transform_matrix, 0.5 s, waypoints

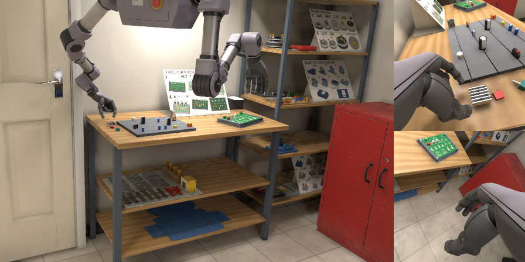R 313 -287 283, -21 -5 -98, 98 0 -21, 60, tips 15 9 125, 24 84 126, 5 84 125, -14 85 122, -36 84 110. L 240 488 48, -20 -36 -91, -93 36 6, 27, tips 15 -17 124, 23 -75 126, 5 -44 74, -11 -40 66, -27 -38 59. Base. Camera -1285 -925 564, 84 47 -27, 51 -86 6
right matrix: -0.010 0.978 -0.208 0.313 0.999 -0.001 -0.054 -0.287 -0.053 -0.208 -0.977 0.283; gripper: 0.060; thumb: 0.015 0.009 0.125; index: 0.024 0.084 0.126; middle: 0.005 0.084 0.125; ring: -0.014 0.085 0.122; little: -0.036 0.084 0.110
left matrix: -0.305 -0.932 -0.196 0.240 -0.860 0.358 -0.363 0.488 0.408 0.058 -0.911 0.048; gripper: 0.027; thumb: 0.015 -0.017 0.124; index: 0.023 -0.075 0.126; middle: 0.005 -0.044 0.074; ring: -0.011 -0.040 0.066; little: -0.027 -0.038 0.059
base: 0.000 0.000 0.000

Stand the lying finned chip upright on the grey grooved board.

right matrix: -0.010 0.978 -0.207 0.313 0.999 -0.001 -0.053 -0.287 -0.052 -0.207 -0.977 0.283; ring: -0.015 0.086 0.122
left matrix: -0.312 -0.929 -0.200 0.230 -0.861 0.366 -0.353 0.465 0.400 0.062 -0.914 0.028; little: -0.027 -0.037 0.060
